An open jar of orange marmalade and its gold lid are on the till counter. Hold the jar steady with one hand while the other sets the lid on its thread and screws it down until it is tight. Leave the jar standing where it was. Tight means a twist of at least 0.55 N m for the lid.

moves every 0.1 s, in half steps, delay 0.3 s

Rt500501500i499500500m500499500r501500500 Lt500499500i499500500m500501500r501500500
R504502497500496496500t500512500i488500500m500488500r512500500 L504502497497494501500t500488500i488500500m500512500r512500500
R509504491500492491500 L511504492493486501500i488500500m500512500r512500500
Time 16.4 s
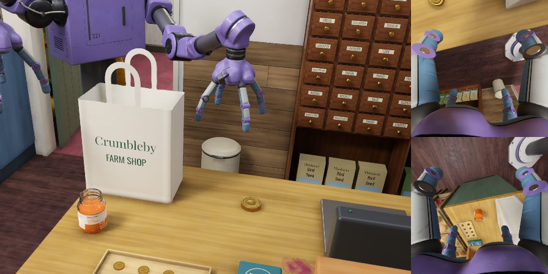C526 R375602508500600500593500536195t500390679i609500679m500609679r391500679 L527634565500600500407500464195t500610679i610500679m500390679r390500679

R521508481501484480500t500510499i489500499m500489499r511500499 L522510482484474501500t500490500i489500500m500511500r511500500
R533514470498474468500t500506499i490500499m500490499r510500499 L537514472473462500500t500494500i489500500m500511500r511500500
R541518463497466458500t500505500i489500500m500489500r511500500 L552518459462454496500t500495500i489500500m500511500r511500500
R549520457492464449500t500506500i488500500m500488500r512500500 L564518449454450494500t500495500i489500500m500511500r511500500
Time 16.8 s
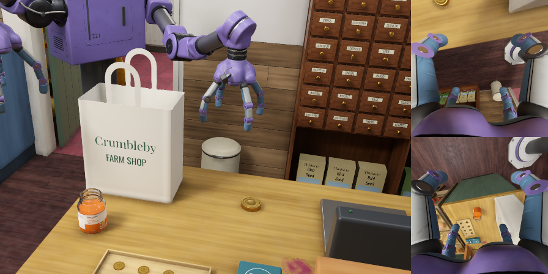C526 R377602506508600501590493542175t500402679i597500679m500597679r403500679 L530635563500600494411497454176t500598679i597500679m500403679r402500679

R552520455488468444500t500507500i487500500m500487500r513500500 L570522446448450492500t500494500i489500500m500511500r511500500
R551522457486472444500t500508500i488500500m500488500r512500500 L570520446446454491500t500492500i489500500m500511500r511500500
R549520457483476444500t500508500i488500500m500488500r512500500 L568520450446460488500t500492500i489500500m500511500r511500500
R546520458479482444500t500509500i488500500m500488500r512500500 L567518453446464486500t500491500i489500500m500511500r511500500
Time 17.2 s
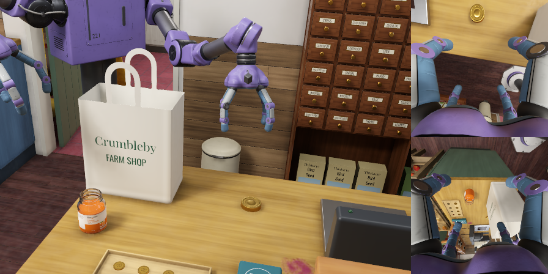C526 R390607496546589502566464566150t500411679i581500679m500581679r419500679 L545640551512592462435478427153t500590679i583500679m500417679r417500679

R542520461477488448500t500509500i495500500m500495500r505500500 L564518458449468485500t500491500i488500500m500512500r512500500
R535518462477494452500t500510500i495500500m500495500r505500500 L558514465450472484500t500491500i488500500m500512500r512500500
R532516464477498457500t500510500i496500500m500496500r504500500 L556514470453476483500t500491500i495500500m500505500r505500500
R524514465477502461500t500505500 L546512476456480480500t500491500i496500500m500504500r504500500
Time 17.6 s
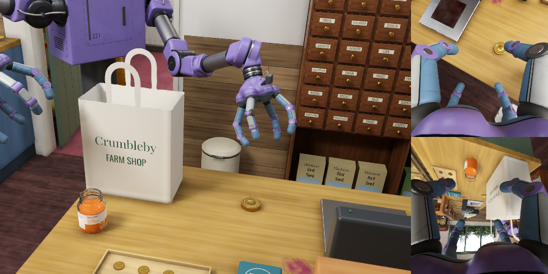C526 R399610489573569500543455578129t500421679i570500679m500570679r430500679 L558642541530574439450458424131t500580679i571500679m500429679r429500679

R520514470479506467500t500508499i487500498m500487498r513500498 L539510482460484482500t500489500
R518512473479506471500t500505500i499500500m500499500r501500500 L532510485462486483500t500496500i491500499m500509499r509500499
R522512475478510473500t500510499i488500498m500488498r512500498 L528506489459488479500t500498500i499500500m500501500r501500500
R523512473478514473500t500501501i505500501m500505501r495500501 L523506494458490476500t500493499i491500499m500509499r509500499
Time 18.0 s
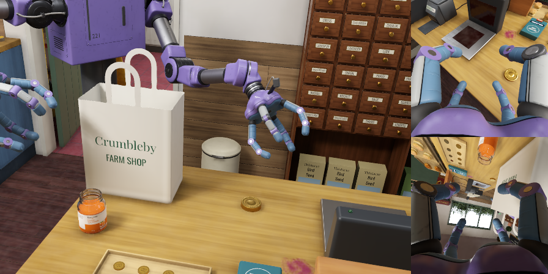C526 R405612481589545490531458585115t500430679i564500678m500565678r435500678 L569644535547548426455441433113t500568679i564500679m500436679r436500679

R524512479477516475500 L513506500459492475500t500497499i503500500m500497500r497500500
R523512480478518477500 L500502504460496473500t500498500
R522514482479522480500 L491500509460500473500
R520512483479524485500t500499500 L485500512464502477500
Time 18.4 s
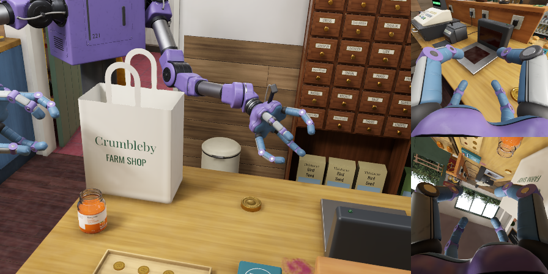C526 R410614476594525477530467589107t500436679i562500678m500562678r437500678 L575644533558517420450431448100t500562679i558500678m500442679r442500678

R515510483481524488500 L478500513472504481500
R514508482482522491500 L472500511473506482500
R515512479482528495500 L465498516472510481500
R518516478481536502500 L450498524467514477500
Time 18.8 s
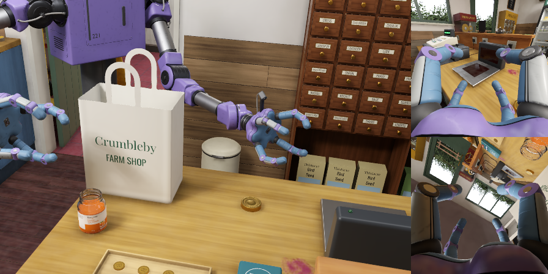C526 R414615472591509459541477588112t500434679i565500679m500565679r435500679 L571643535558487419438429467106t500563679i563500679m500438679r438500679

R517516480481540506500 L439496527465516476500
R515514483487534512500 L441496524470516480500
R513516488495524515500 L448496523476516486500
R513516493498520517500 L451496522478516486500
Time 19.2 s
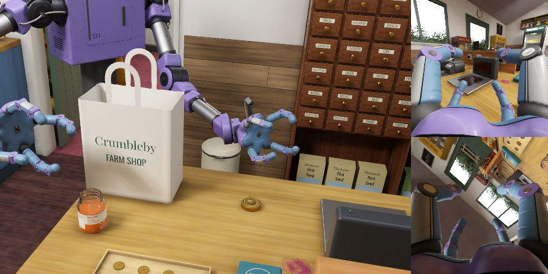C526 R417618466577502436564490576112t500434679i565500679m500565679r435500679 L559641541545458421424436491106t500563679i563500679m500437679r437500679

R512516495497518519500 L452496520480516487500
R514516494498518526500 L436494524475520487500
R516518495501518538500 L410494535467528485500
R520522497503514551500 L401496540464534486500
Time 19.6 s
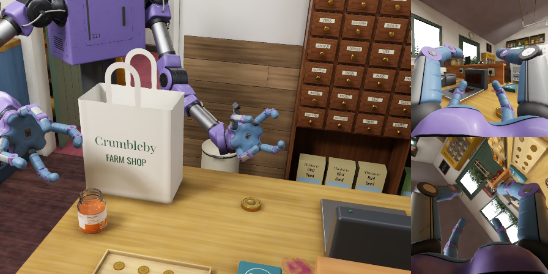C526 R419622464567508426574499567112t500434679i565500679m500565679r435500679 L550639545533444424419442507106t500563679i563500679m500437679r437500679

R521524499509506558500 L411496538469534491500
R520522501511498562500 L425494533474530494500
R517522502513486563500 L447498525479522496500
R516522504514476565500 L467498517486516497500
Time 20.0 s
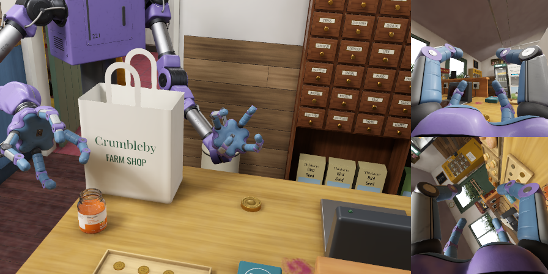C526 R422627463553531421576525561112t500434679i565500679m500565679r435500679 L530638553513425435419454537106t500563679i563500679m500437679r437500679

R513522505516466566500 L482496509492508498500
R512520506517456567500
R510518507519448564500
R509518509522442558500
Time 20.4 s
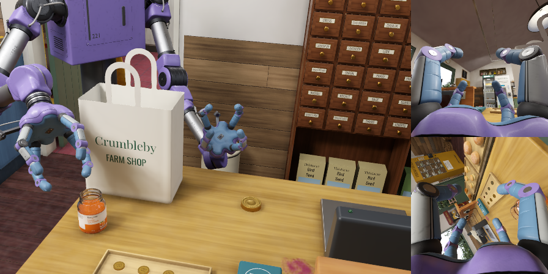C526 R425633464544561434546548575112t500434679i566500679m500565679r435500679 L521638557505419442424459551106t500563679i563500679m500437679r437500679

R509518513521436551500
R510522516521430547500
R511526522521426542500
R513530527522424536500
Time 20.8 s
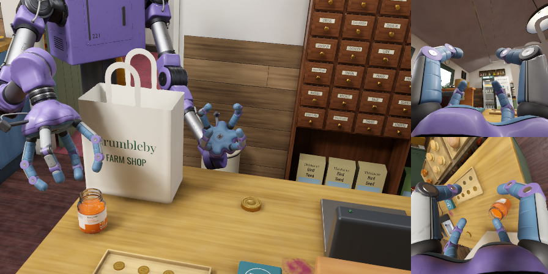C526 R428637468535586462488544589112t500434679i566500679m500566679r435500679 L521637557504418442424460551106t500563679i563500679m500437679r437500679

R514532530519430528500
R514530530517438520500
R510524525513454514500
R505516516509470509500
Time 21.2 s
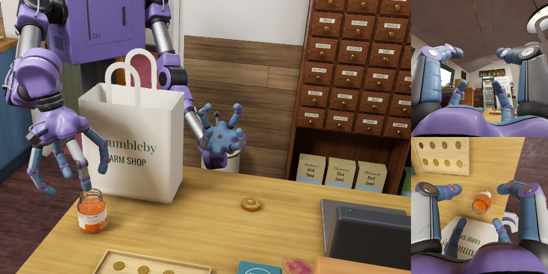C526 R430644474523597493433522571112t500434679i566500679m500566679r434500679 L521637557504418442424460551106t500563679i563500679m500437679r437500679

R504508509504486505500
R501504503
hold
hold
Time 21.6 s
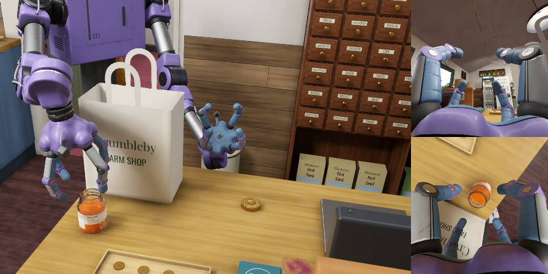C526 R432648479517598505416512552112t500434679i566500679m500566679r434500679 L521637557504418442424460551106t500563679i563500679m500437679r437500679

R500506500t500505500i495500500m500495500r505500500
R503514499
R504528500t500505500i495500500m500495500r505500500
R508540502t500503499i496500499m500496499r504500499
R510550503t500511497i486500497m500486497r514500497
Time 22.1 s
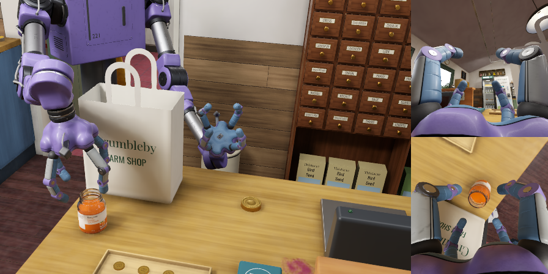C526 R432649479517598505416512553108t500436679i564500679m500564679r436500679 L521637557504418442424460551106t500563679i563500679m500437679r437500679

R510554503t500504499i494500499m500494499r506500499
R508552502501500498500t500509499i488500498m500488498r512500498
R506544501t500495502i506500502m500506502r494500502
R504532500i507500502m500507502r493500502
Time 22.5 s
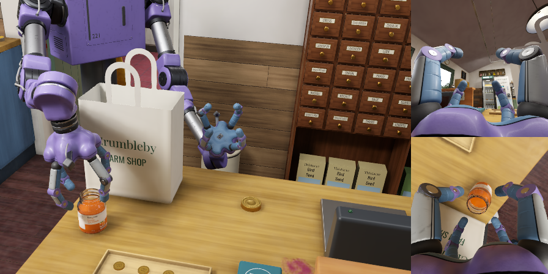C526 R433658479517598505416511553090t500445677i554500677m500554677r446500677 L521637557504419442424460551106t500563679i563500679m500437679r437500679

R504520502498500499500
R502508501t500498500
hold
hold
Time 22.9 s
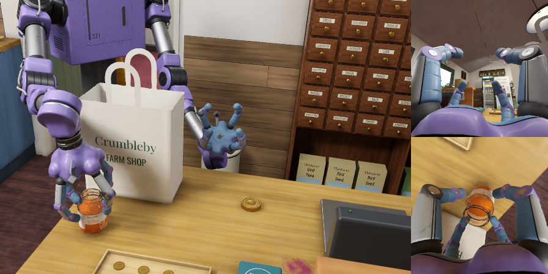C526 R435667479517598506416512553095t500442679i557500679m500557679r443500679 L521637557504419442424460551106t500563679i563500679m500437679r437500679

R500502500t500506500i494500500m500494500r506500500
Rt500512500i488500500m500488500r512500500
Rt500512500i488500500m500488500r512500500
Rt500512500i488500500m500488500r512500500
Rt500512500i488500500m500488500r513500500
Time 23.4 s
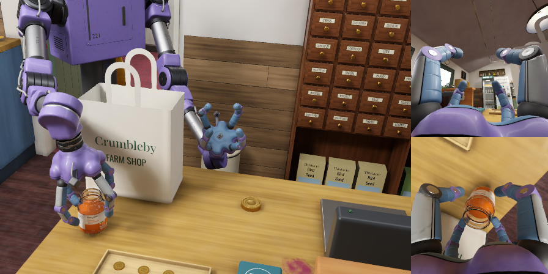C526 R435667479518598505416512553092t500444679i556500679m500556679r444500679 L521637557504419442424460551106t500563679i563500679m500437679r437500679

Rt500512500i487500500m500487500r513500500
Rt500501499i498500499m500498499r501500499
Rt500512494i482500492m500481492r517500492
Rt500524488i466500482m501465482r533500482
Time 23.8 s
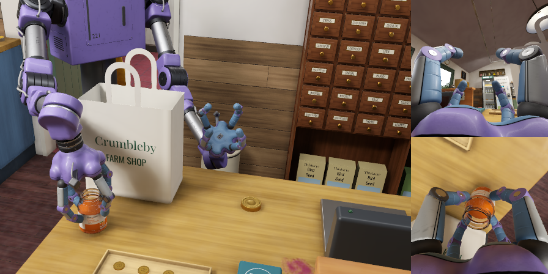C526 R435667479518598505416512553066t500458680i543500680m500543680r458500680 L521637557504419442424460551106t500563679i563500679m500437679r437500679

Rt500532483i456500474m501456474r544500474
Rt500531484i457500475r542500476
Rm501457476
Ri457499476
